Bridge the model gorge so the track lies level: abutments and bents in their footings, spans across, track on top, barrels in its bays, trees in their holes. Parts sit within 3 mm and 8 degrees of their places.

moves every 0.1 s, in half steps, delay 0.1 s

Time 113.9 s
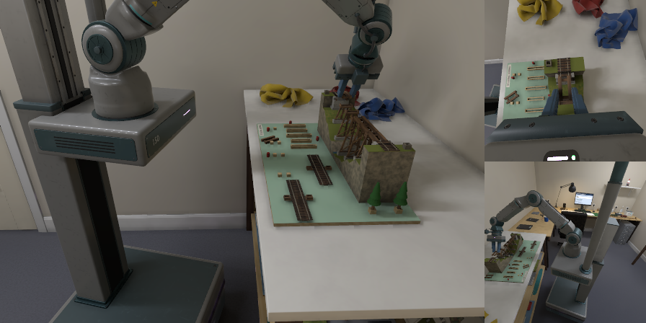C528 R576571485498585553600499505025e502477443

R500502500
R499506498
R499512498
R500516500
R501518502
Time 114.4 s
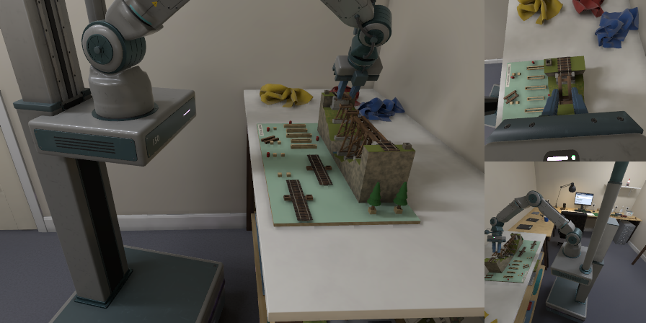C528 R575573485498585553600499505025e502478442

R501518502
R500514500
R499508498
hold
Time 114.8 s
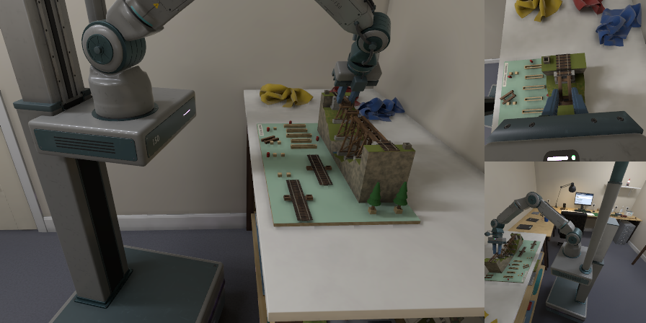C528 R576576485498585553600499505025e503479442

hold
hold
R500500500500500500514
R500500500499500498509
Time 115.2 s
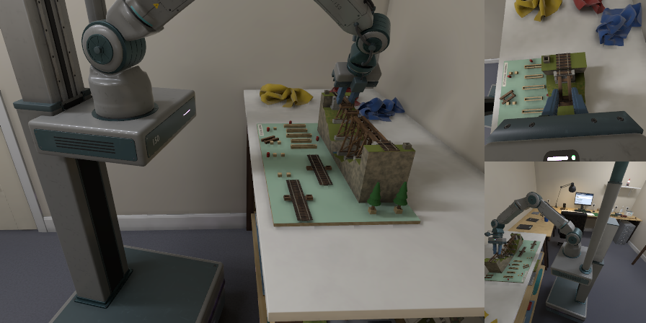C528 R576576485498585553600499505027e503479442

hold
hold
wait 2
R500494500
R500482500
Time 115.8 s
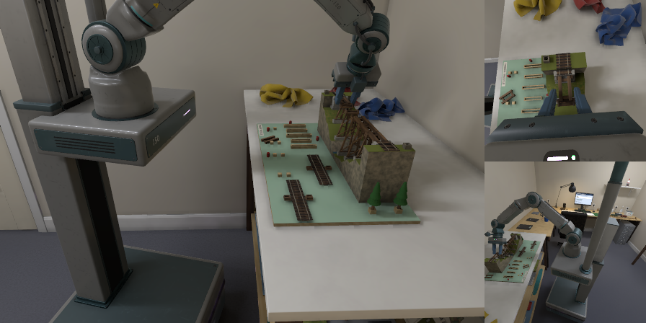C528 R575576485499585552600499505034e503479442

R491474502503490500500
R477476503503476500500
R461484503503458500500
R443492505504440502500
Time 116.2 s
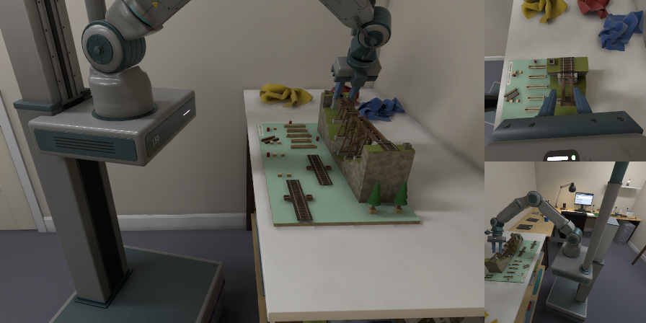C528 R573572486493585553599498516034e502478442

R433502506505428503496
R428512504504422505500
R428524504503420503500
R429540501503422503500
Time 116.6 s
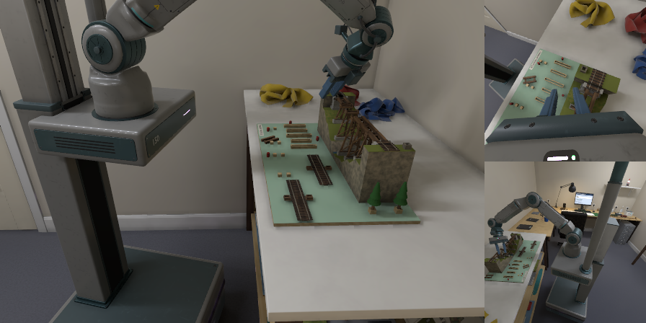C528 R559572487466583544578499562030e505481443

R429550498504422505500e524534517
R431554497502422506500e523534522
R431554497501422504500e521528529
R433552497499422506500
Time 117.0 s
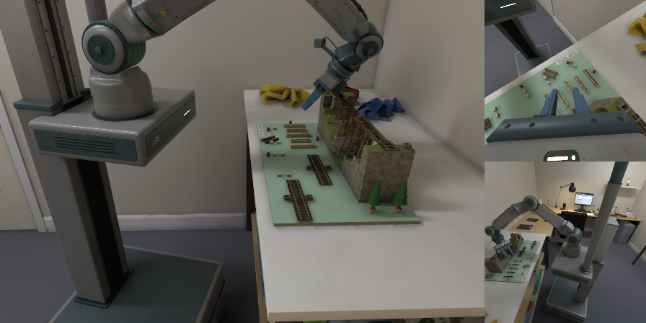C528 R545583486445581520534499594030e509487448

R434552494499422506500
R437554495499422506500
R441552494498424504500
R445548496498428504500
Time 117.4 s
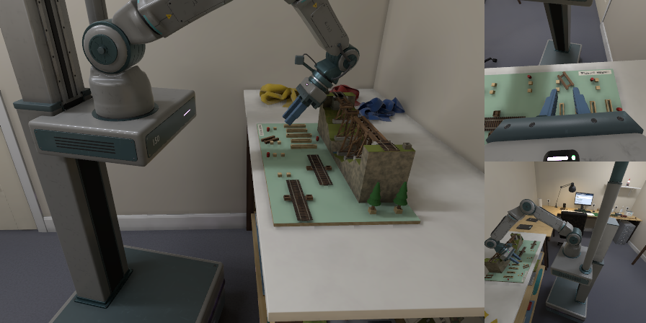C528 R531594485440579487479500598030e512491457

R455540495497440503500
R471526495498460501500
R485512497498480501500
R494504499500492500500
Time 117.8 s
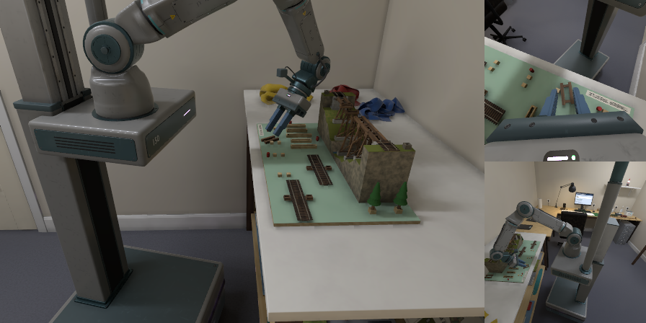C528 R523601485447577465444500583030e512491463

hold
hold
hold
R504502502505500493500
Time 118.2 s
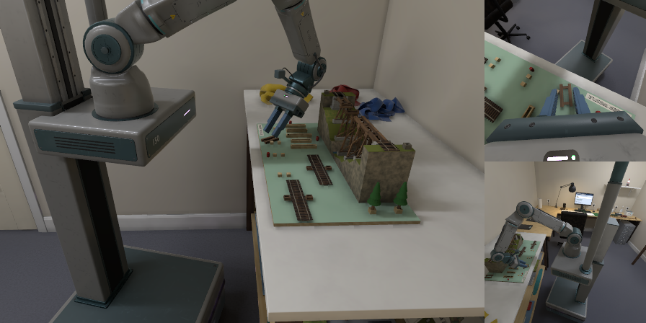C528 R523601485448577464443500582030e512491464

R507506505510500487500
R508514507510502484500
R509522508509502485500e499496486
R507520505505500491500
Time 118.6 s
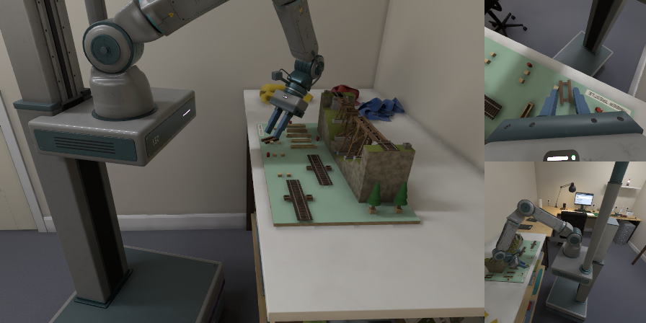C528 R525604486456584469443501582030e511489462

R501512502
R500504500502500499500
R500502500
hold
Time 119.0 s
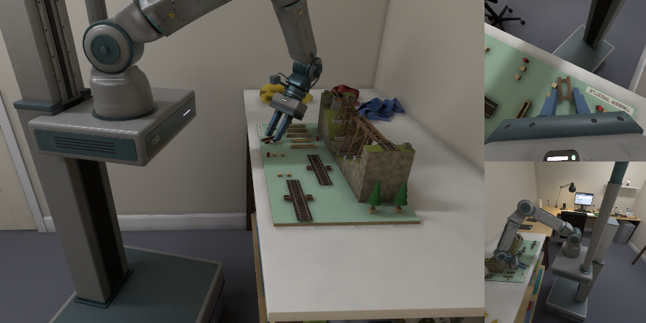C528 R525606486457585470443501582030e511489461

R500500500500500500491
hold
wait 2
R499498498500500500494
hold
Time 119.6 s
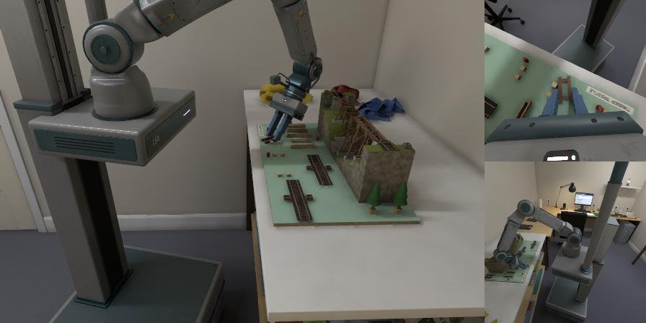C528 R525606486457585470443501582025e511489461

R500500500
hold
hold
R500490500
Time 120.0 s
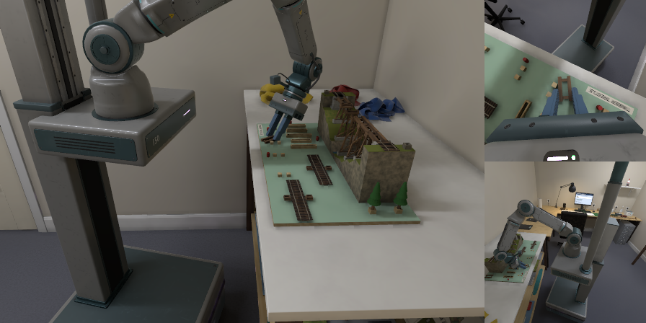C528 R525606486457585470443501582025e511489461

R500474500
R500446500
R502420499
R509402495500496500500
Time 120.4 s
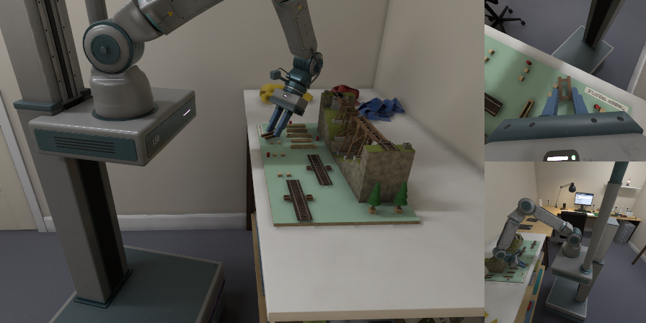C528 R525598486458586470443501582025e507482460

R522396490500486500500
R555402476498468501500
R588416460498452501500
R613446449500438500500
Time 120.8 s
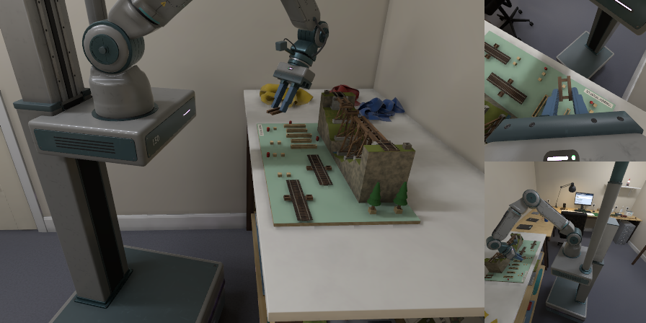C528 R533578483463586464431501573025e501474459

R624472443500430500500e517522489
R628492442499426498500
R630500441499426498500
R621502449499432498500
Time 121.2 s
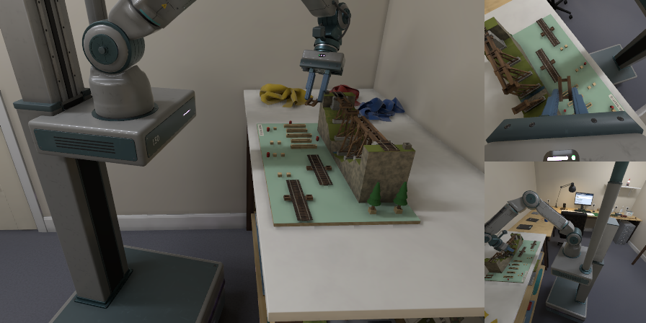C528 R558572472483586451405500533025e505479457

R603502455499440498500
R570502472499460498500
R539502484500478497500
hold
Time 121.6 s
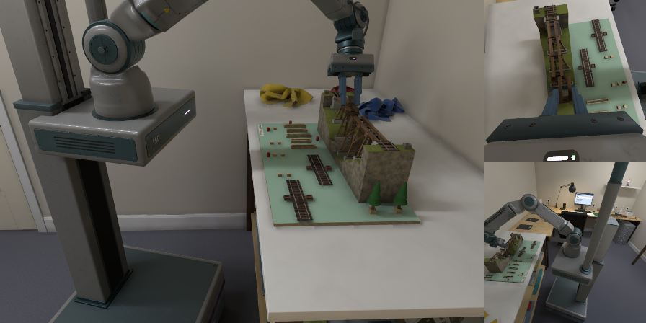C528 R575572464501585448400500498025e507482455

R505502496500496500500
hold
hold
hold
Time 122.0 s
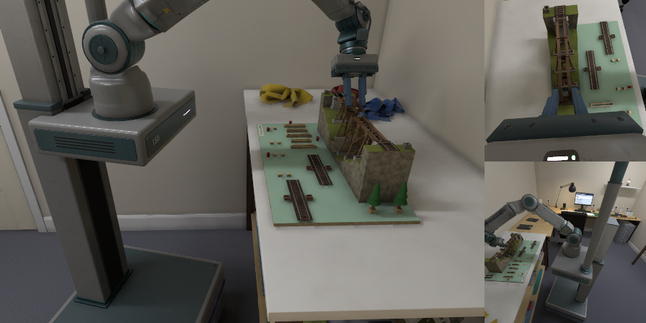C528 R577572463503585448400501495025e507482454

hold
R498502501
R500502503
hold
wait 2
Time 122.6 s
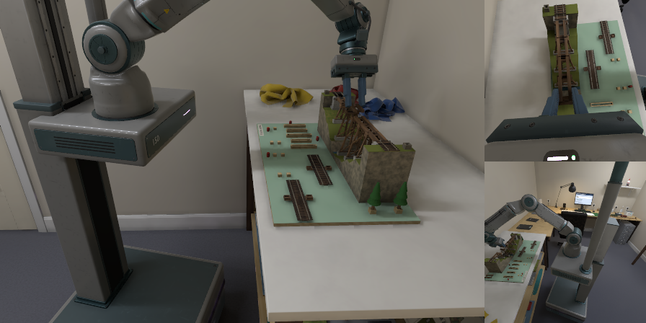C528 R577572464503585448400501495025e507483455

hold
R498502501
R498506501
R500512500
R500516500
R500516500500502500500
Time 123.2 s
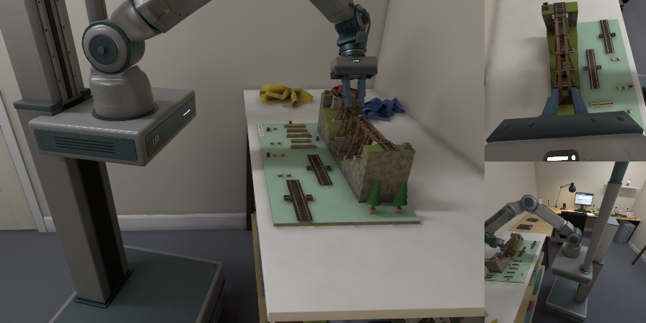C528 R577574464503585448400501495025e508484455

R500512500
R500506500
R500502500
hold
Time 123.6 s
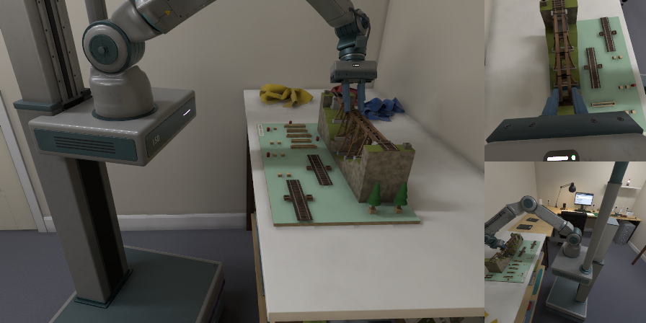C528 R577576464503585448400501496025e508485455

hold
R500500500500500500515
R500500500500500500509
hold
hold
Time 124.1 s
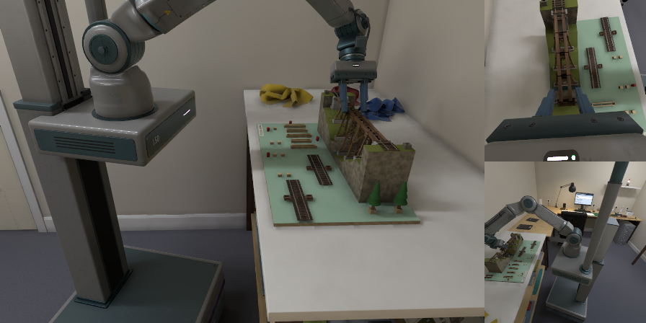C528 R577576464503585448400501496034e508485455

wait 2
R500494500
R498484501e497494493
R499480508510500500500
R499484521524500501500
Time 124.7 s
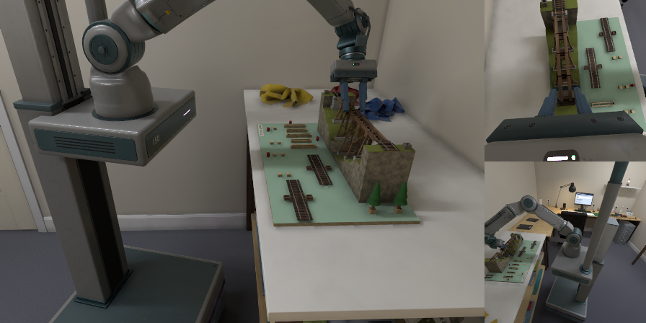C528 R576574464503585448400501496034e508483454

R499494540542500502500
R497502559561500502500
R498504564567500503516
R498500558561500502500
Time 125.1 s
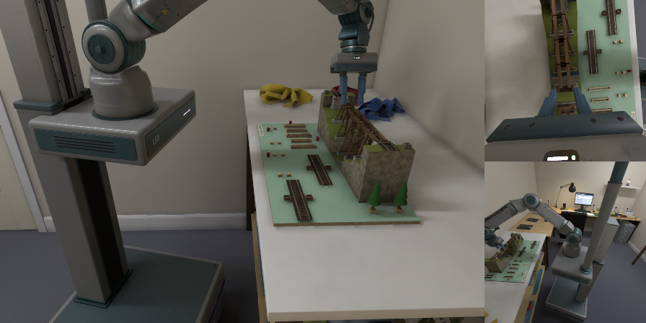C528 R576573474502598479400501496034e505482443

R498500542544498500500
R500498523524500501500
R499500508511500501500
hold
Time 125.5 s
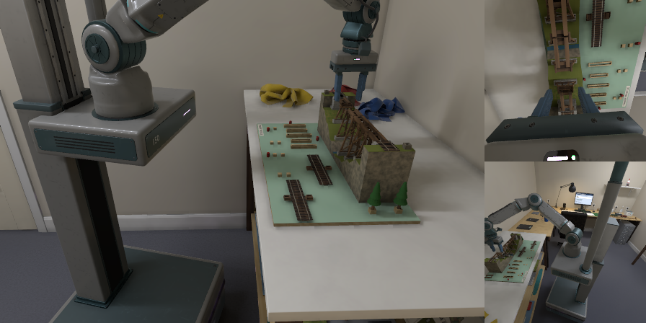C528 R576573481501600504400501496050e505484436

hold
hold
hold
R502494509496500501500
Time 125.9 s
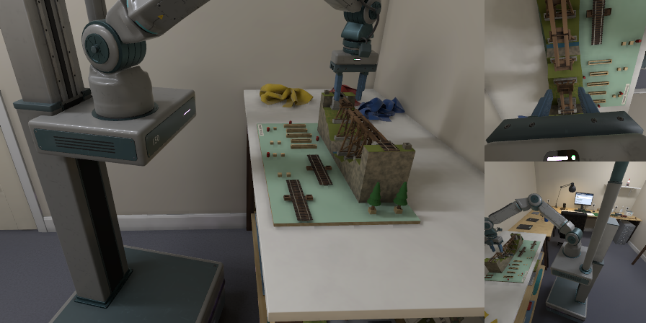C528 R576573481501600505400501496050e505484435

R503488523492498499500
R508482555480496498500
R511482584468496498514e523510605
R514486610459494497500e529528638
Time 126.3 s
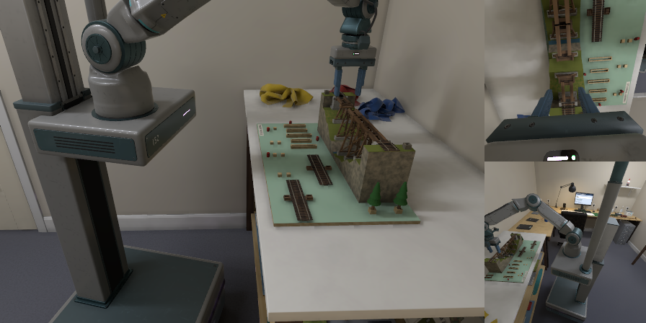C528 R577570490501600493400501494059e507484448

R516496615456492497500
R514510607458492496500
R513528590463494496500
R508556558476498496500
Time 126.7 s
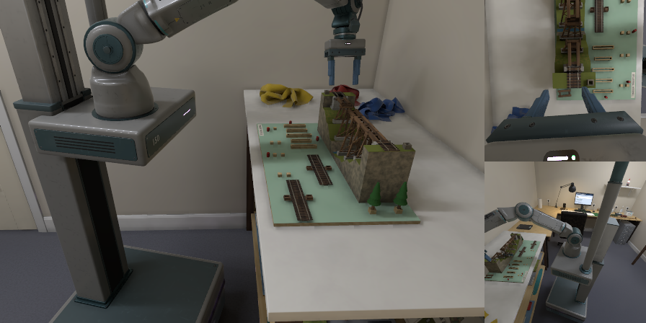C528 R580572512504594465401500489064e512496478

R504580527487498497500
R501592507
R501594502
R500590500
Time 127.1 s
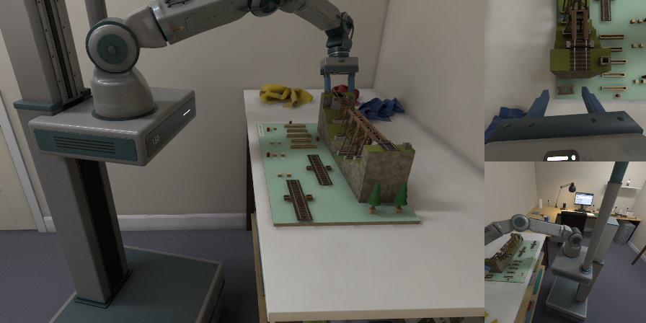C528 R581589516505591460401501488064e514508486

R500580500e511548501
R498554501
R500528500
hold
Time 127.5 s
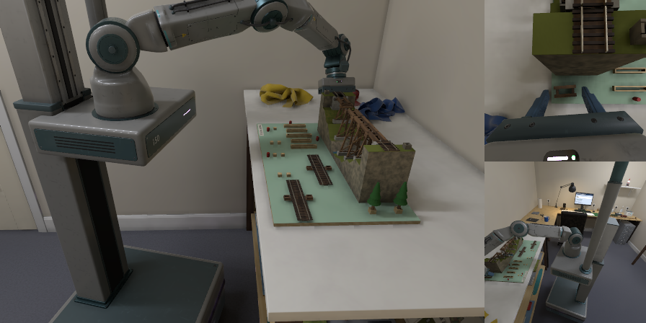C528 R581601516506591460401501488064e516515486

hold
hold
R498500501
hold
R500500500503500500500
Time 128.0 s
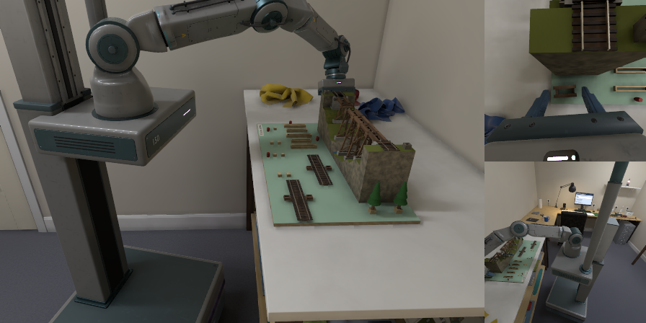C528 R581602516506591460401501488064e516515486

R502502499508500501500
R502506496525500503500
R502512499543500506500
R502514499552500507500
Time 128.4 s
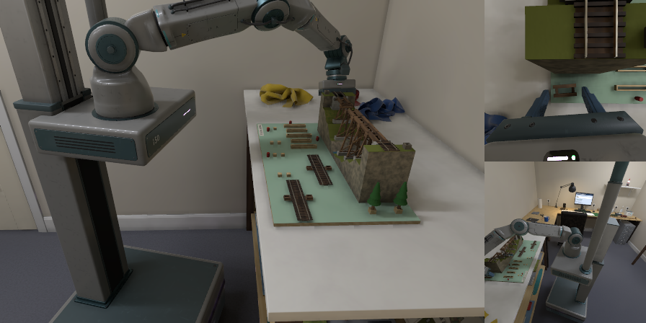C528 R581603516504597475401501488064e517512478

R500518500548500505500
R500516500535500502500
R500510500520500502500
R500506500507500502481
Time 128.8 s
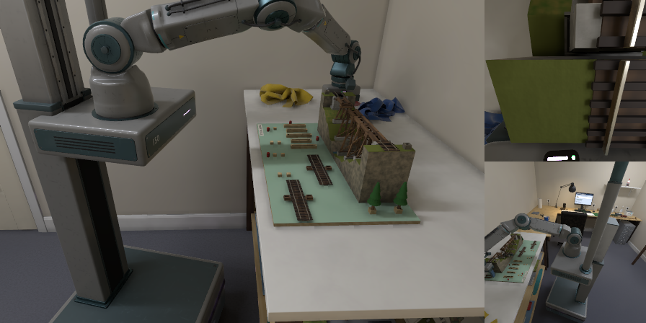C528 R581606516502600500401501488064e519512464

R500502503
R500500503500500500500
hold
R500500500500500500494
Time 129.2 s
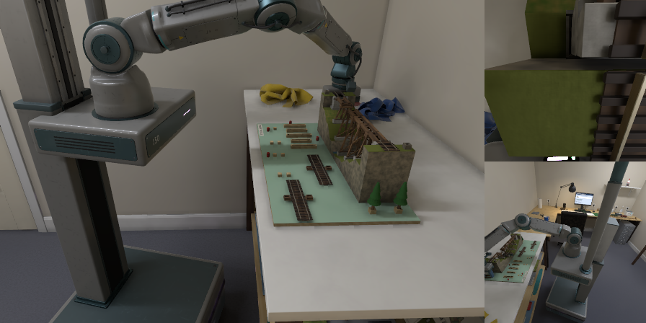C528 R581606516501600500401501488049e519512464

R500500497
hold
hold
hold
R500490500
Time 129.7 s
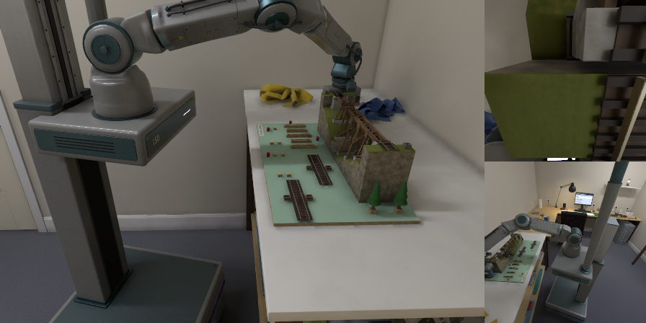C528 R581606516501600500401501488049e519512464

R500476500
R500446500
R500420500
R499400498e484448487
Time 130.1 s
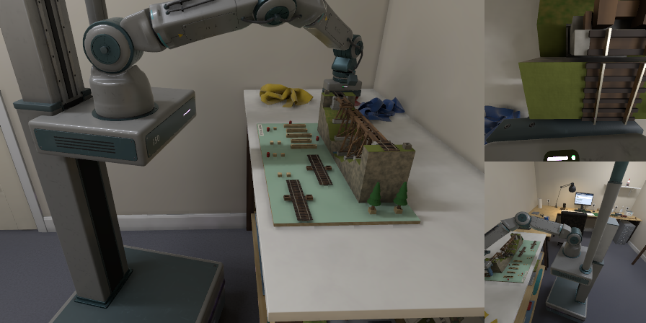C528 R581597516501600501401501488049e518506463

R492396496500498500500e482446484
R476394489500494500500e473432473
R450396479500488500500e464416459
R418410466498482501500
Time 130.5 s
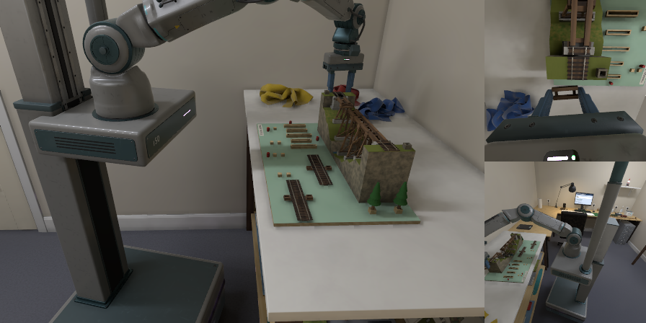C528 R576575514502600501401502484049e512492457

R394434455498476501500
R382468449500472503500
R379494446500472503500
R379528446500472503500e447450437
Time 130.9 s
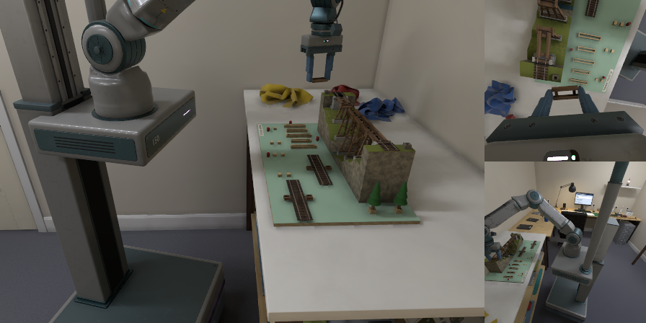C528 R554567504502600500406502466049e499473444

R379554449501472502500e456466446
R387578452501474502500e473484460
R402590458500478500500e490498478
R433596472498484501500
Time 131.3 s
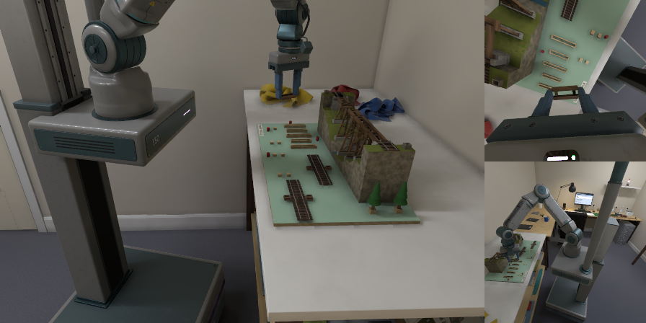C528 R531581495502600500414502450049e493469435

R465596485
R486594496501498502500
R496586498
R499562498
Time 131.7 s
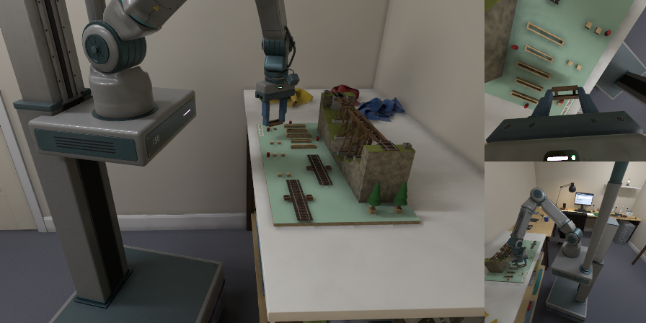C528 R526600493501600501416501447049e501477438

R500536500
R501514502
R500504500
hold
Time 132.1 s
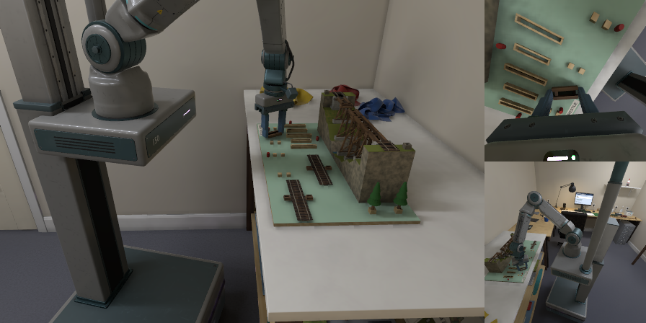C528 R526605493501600501415501447049e503480440

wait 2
R500504500
R500508500
R500508500
R501506502
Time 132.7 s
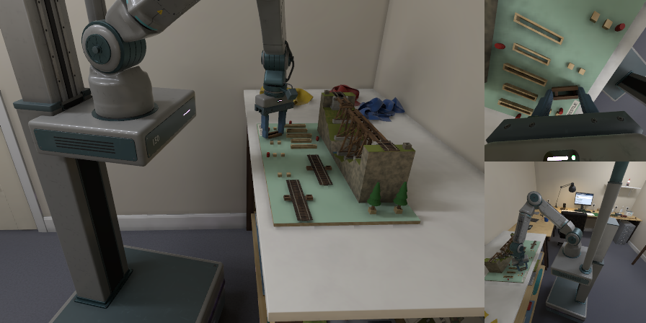C528 R526606493501600501415501447049e504480440

R500504500
hold
hold
R502502499500500500514
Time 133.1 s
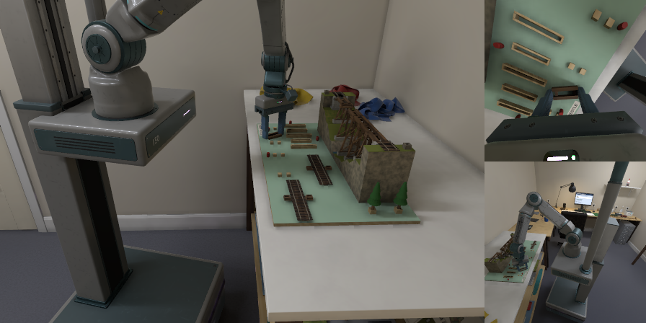C528 R526607493501600501415501447049e504480441

R502502499500500500509
hold
R499500498
hold
hold
